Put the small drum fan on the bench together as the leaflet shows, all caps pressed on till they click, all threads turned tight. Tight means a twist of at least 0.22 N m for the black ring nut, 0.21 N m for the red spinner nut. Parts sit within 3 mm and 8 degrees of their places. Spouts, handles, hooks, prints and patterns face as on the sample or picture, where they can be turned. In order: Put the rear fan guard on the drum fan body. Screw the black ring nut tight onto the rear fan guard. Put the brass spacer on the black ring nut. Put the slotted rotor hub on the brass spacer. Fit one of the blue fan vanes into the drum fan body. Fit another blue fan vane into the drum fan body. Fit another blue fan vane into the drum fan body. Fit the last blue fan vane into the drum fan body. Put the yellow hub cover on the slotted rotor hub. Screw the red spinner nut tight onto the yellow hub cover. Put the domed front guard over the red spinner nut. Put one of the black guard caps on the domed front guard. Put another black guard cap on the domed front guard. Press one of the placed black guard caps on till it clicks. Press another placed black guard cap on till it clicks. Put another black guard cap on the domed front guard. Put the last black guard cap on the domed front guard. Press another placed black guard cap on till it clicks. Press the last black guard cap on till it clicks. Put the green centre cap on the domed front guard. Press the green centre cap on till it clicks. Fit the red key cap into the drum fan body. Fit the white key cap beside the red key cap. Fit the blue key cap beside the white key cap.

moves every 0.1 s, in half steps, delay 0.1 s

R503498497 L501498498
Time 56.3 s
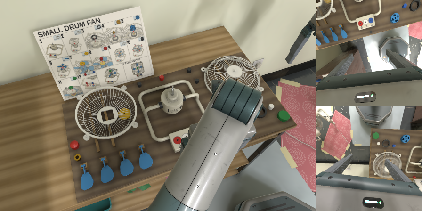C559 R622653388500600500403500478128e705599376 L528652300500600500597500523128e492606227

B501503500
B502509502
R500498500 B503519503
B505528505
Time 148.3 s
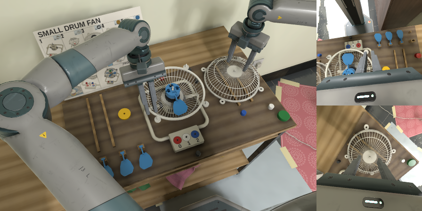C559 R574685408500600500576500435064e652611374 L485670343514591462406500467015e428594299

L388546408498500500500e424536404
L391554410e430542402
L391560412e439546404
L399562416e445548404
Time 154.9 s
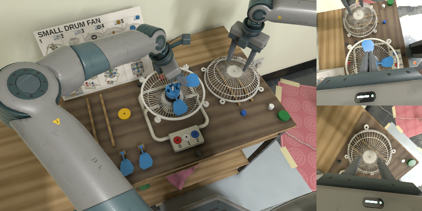C559 R574685408500600500576500435064e652611374 L517671377541590514533499406002e438585304

hold
L497500495500500502500
L496502493503500503500
L498504492503502505500
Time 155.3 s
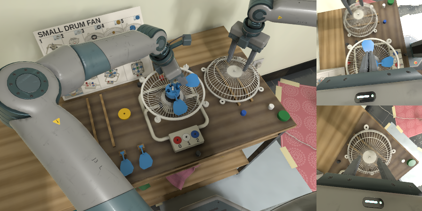C559 R574685408500600500576500435064e652611374 L517671377540590515533500406002e438584304

L498504492506502507500
L500508494
L499512496
L499512496
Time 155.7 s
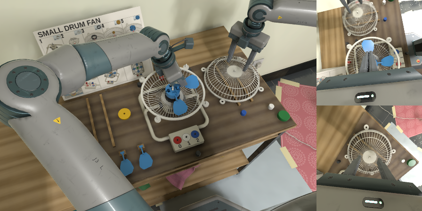C559 R574685408500600500576501435064e652611374 L517673376537591517533504406002e439583303

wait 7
L499498496
hold
hold
hold
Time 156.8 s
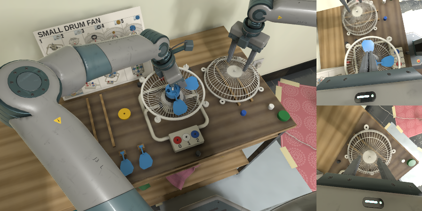C559 R574685408500600500576500435064e652611374 L516674376537591517533504406002e439583304

L500504498
L500510498
L498516499
L498514499
L500510498
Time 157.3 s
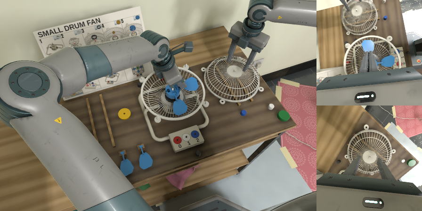C559 R574685408500600500576500435064e652611374 L516676376537591517533504406002e439584304

hold
hold
L500498498
hold
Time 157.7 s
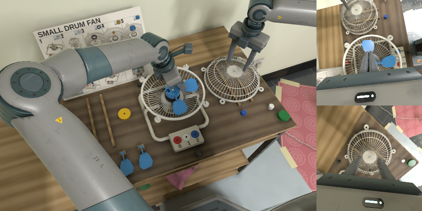C559 R574685408500600500576500435064e652611374 L516677376537591517533504406002e438585305

L500498498500500500513
hold
hold
hold
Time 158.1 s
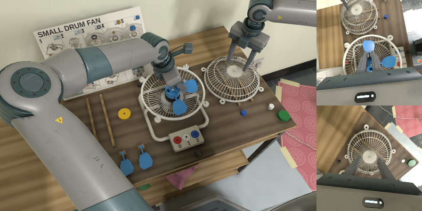C559 R574685408500600500576500435064e652611374 L516677376537591517533504406015e438585305

hold
hold
L500496498
L500482498e504492499
L500462498500502500500
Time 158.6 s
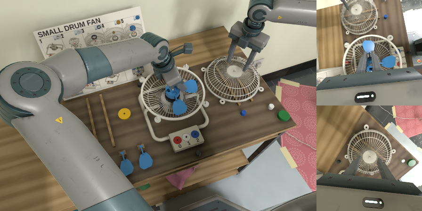C559 R574685408500600500576500435064e652611374 L516677376537591517533504406015e439585304

L496434493501510504500
L487416481500522508500
L454428448499544513500e473488468
L420456413498564515500e450502451
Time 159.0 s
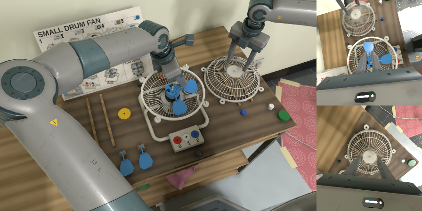C559 R574685408500600500576500435064e652611374 L515666374536592514525505403015e438581302

L395486386498576515500e434520440
L387504378497580513500e431532437
L387522378494580510500e431542439
L391540379492580508500e437550446
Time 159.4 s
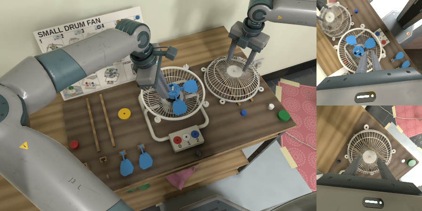C559 R574685408500600500576500435064e652611374 L498663356530595498480504402015e428582292

L395558384491580504500e442556451
L398570388490580500500e450562457
L402580390487580497500e455566462
L406586396486578495500e461568467
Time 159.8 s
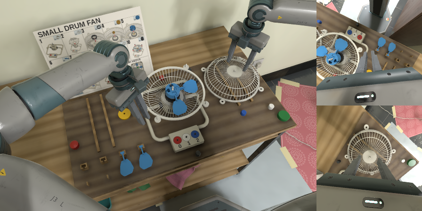C559 R574685408500600500576500435064e652611374 L480673336523595480437500423015e417591281

L414584404486572493500e466566471
L423578416487564491500e473556476
L442560434490550492500
L459542452492534494500
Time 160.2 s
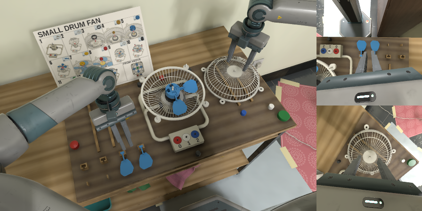C559 R574684408500600500576500435064e652611374 L465688319517592465410499456015e411603274

L479520472495520497500
L491508488498508499500
hold
hold
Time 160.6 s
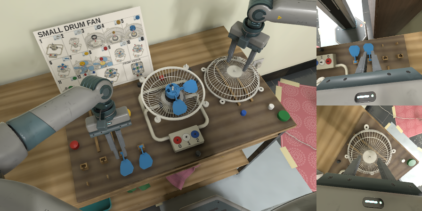C559 R574685408500600500576500435064e652611374 L461692314514591460406500467015e409606272

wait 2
L502498500
hold
L504498499
hold
L502498500
hold
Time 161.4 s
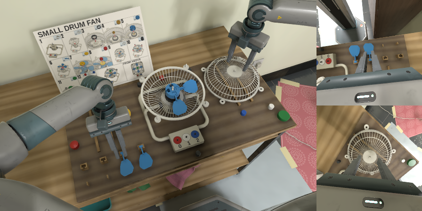C559 R574685408500600500576500435064e652611374 L461692315514591460406500466015e409606272

hold
L502512500
L502526500500502500500
L502542500
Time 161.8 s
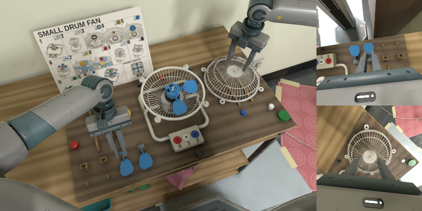C559 R574685408500600500576500435064e652611374 L461692315514591460406500466015e409607272

L500548500
L500546500
L500536500e503514512
L502522500
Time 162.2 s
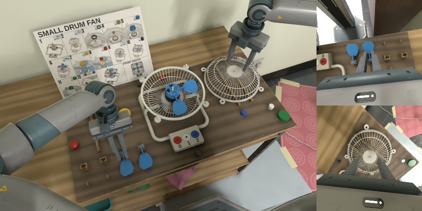C559 R574685408500600500576500435064e652611374 L461700315514590460405500467015e409611274

hold
hold
hold
L501498498500500500484
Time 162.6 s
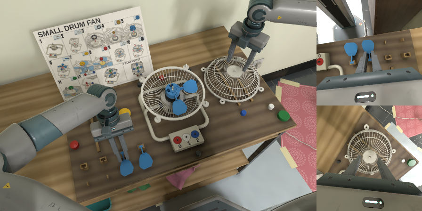C559 R574685408500600500576500435064e652611374 L461703315514591460405500467015e409612275

hold
hold
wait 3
L500496498
L500486498
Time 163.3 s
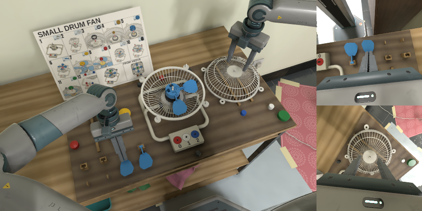C559 R574685408500600500576500435064e652611374 L461703315514590460406500467002e409612275

L500472500
L502458500500498502500
L505446503501492504500
L512428514503474514500e508456500
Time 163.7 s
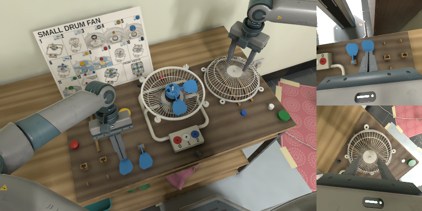C559 R574685408500600500576500435064e652611374 L461699315514591460406500467002e409610274

L519410526508454523500e512438499
L527400541512432532500e522422507
L533398548513416536500e524418504
L534400553515408535500e531416509
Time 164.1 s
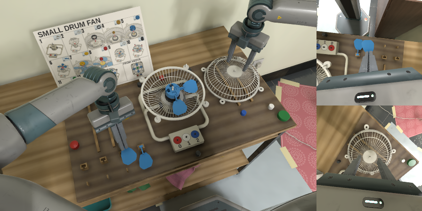C559 R574685408500600500576500435064e652611374 L464684321511594468421489440002e411600273

L536404555518404532500e535416510
L539412558520402530500e540418513
L540422562521402526500e546420517
L544434567522400521500e549428525
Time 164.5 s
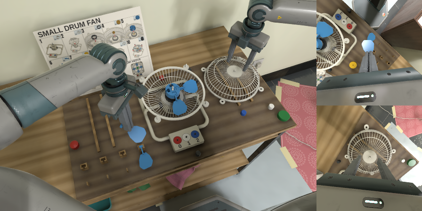C559 R574685408500600500576500435064e652611374 L471667331505599484470486406002e417585274

L547444573523400517500e555430530
L552456578526400512500e563434536
L556466583527400510500e568438541
L561476588528400505500e574444547
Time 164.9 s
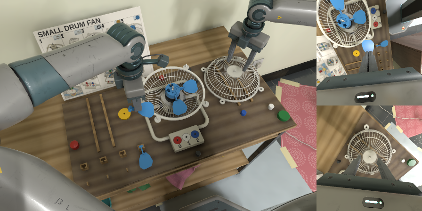C559 R574685408500600500576500435064e652611374 L479658344500600499530499405002e426572279

L562484592529402501500e581448552
L565490595532402496500e586454555
L565496595533402492500e586464557
L565498595534402489500e573486560
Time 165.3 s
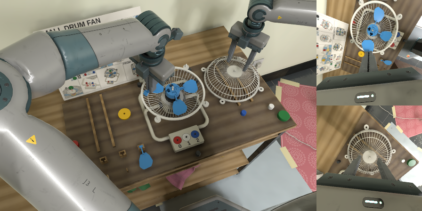C559 R574685408500600500576500435064e652612374 L489656361494599515578514440002e440562287

L562502592535404485500
L559510586536404481500
L550522576538408478500
L534548551533420477500e547516548
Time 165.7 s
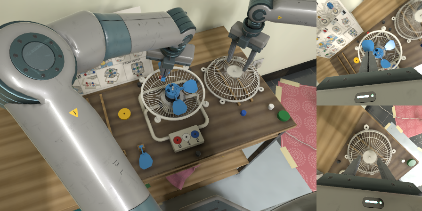C559 R574685408500600500576500435064e652611374 L500657378489595530599513497002e454559298

L517572527528438481500e508548548
L502576508519462485500e478566543
L498562500e478558534
L497534497503494497500e486536520
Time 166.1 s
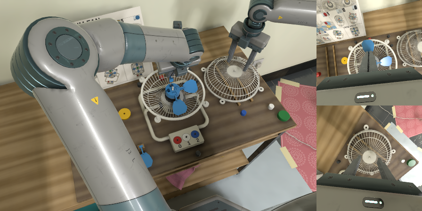C559 R574685408500600500576501435064e652612374 L503668384486590540595501532002e458564306

hold
hold
hold
hold
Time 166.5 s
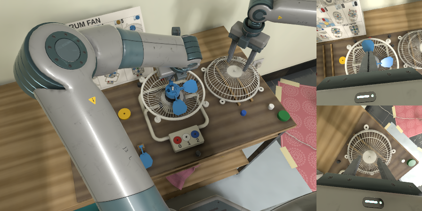C559 R574685408500600500576501435064e652611374 L503671383486590541594500533002e457568308

hold
hold
L497498497
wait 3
L499500496500500502500
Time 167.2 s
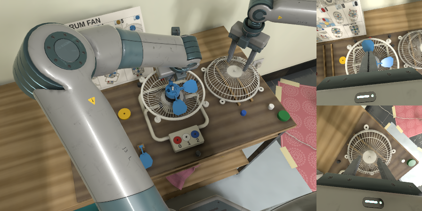C559 R574685408500600500576501435064e652611374 L503671383486590541594500533002e456568307

L501500496503502503500
L502500493503504505500
L504502493504504507500e500512510
L502506493e493524514
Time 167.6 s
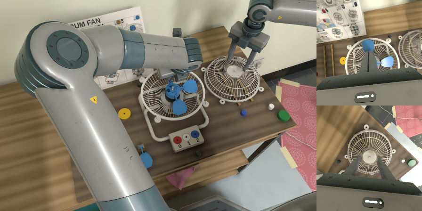C559 R574685408500600500576500435064e652611374 L503672383484589542595502532002e457567308

L501512496e487532516
L498510499e488524509
hold
hold
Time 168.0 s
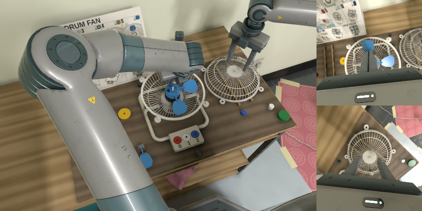C559 R574685408500600500576500435064e652611374 L503674382483589543595503531002e456571309

hold
hold
L500504498
L500510498
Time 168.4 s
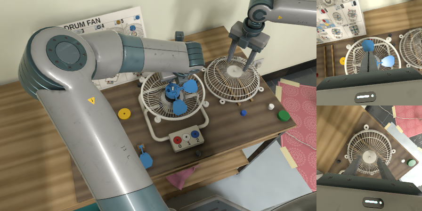C559 R574685408500600500576501435064e652611374 L503674382483589543595503531002e455571309

L500516498
L497516497
hold
hold
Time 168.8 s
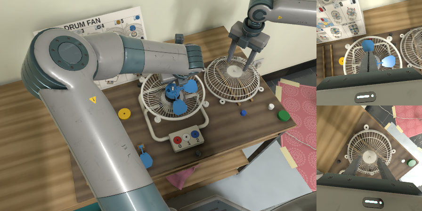C559 R574685408500600500576501435064e652611374 L503676382483589543595504531002e456573311

L500498498
hold
hold
hold
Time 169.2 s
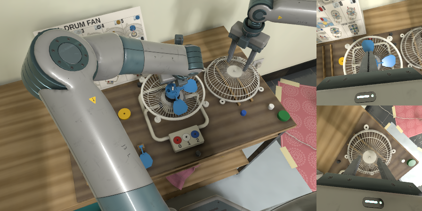C559 R574685408500600500576501435064e652611374 L503677382483589543595504531002e455573311

L500498498500500500513
hold
hold
hold
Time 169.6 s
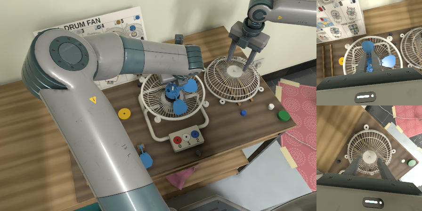C559 R574685408500600500576500435064e652611374 L503677383483589543595504531015e455573311

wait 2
L499496496
L499484496
L499466496500502500500
L499440496495512503500
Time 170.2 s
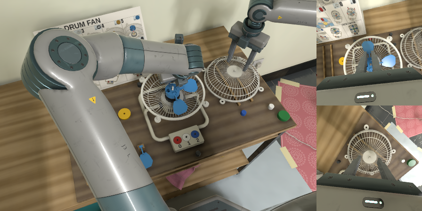C559 R574685408500600500576500435064e652611374 L503675382483589543595504531015e455573310

L498424492488524509500
L489432474477548516500e483472467
L482456451468570520500e467486465
L468478432464584521500e450502463
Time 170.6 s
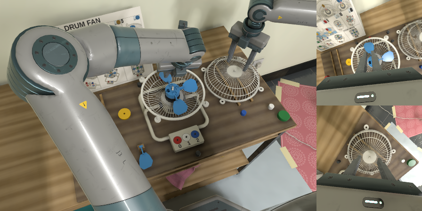C559 R574685408500600500576501435064e652611374 L502664380485591538599512512015e454567306

L463492419462592520500e440516466
L462496413463594517500e435524465
L461500411464596513500e435530465
L461502411465596509500e437534464
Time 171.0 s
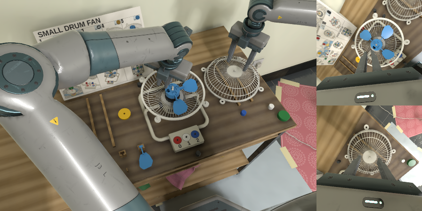C559 R574685408500600500576501435064e652611374 L497662366491597523588519456015e444568298

L461504411467596506500e440538468
L464508412468596502500e441544471
L465514416470598497500e446550474
L466522422471598493500e450556480
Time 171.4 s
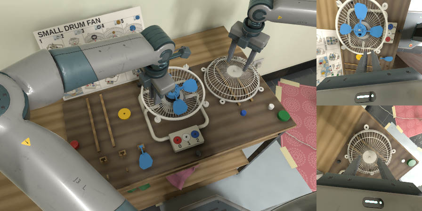C559 R574684408500600500576501435064e652611374 L490663351497600507548507412015e433574291

L469530425473598490500e455560485
L472538431474598486500e458566490
L473546435475598482500e461570493
L476556438476596477500e464574497
